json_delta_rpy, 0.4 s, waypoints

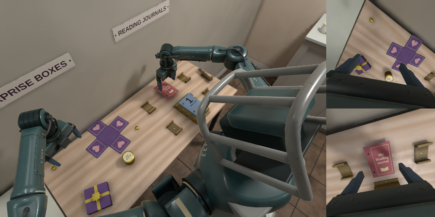R 574 -148 83, -1 -1 -100, 16 -99 1, 99. L 462 410 185, 1 0 -100, 50 -87 0, 110. Base. Camera 33 274 822, 46 -34 -82, -60 -80 -1

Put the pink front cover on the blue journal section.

{"right": {"position": {"x": 9.6, "y": 1.7, "z": -23.3}, "rotation": {"roll": -0.1, "pitch": -0.5, "yaw": 0.0}}, "left": {"position": {"x": -0.1, "y": -0.1, "z": 0.0}}}
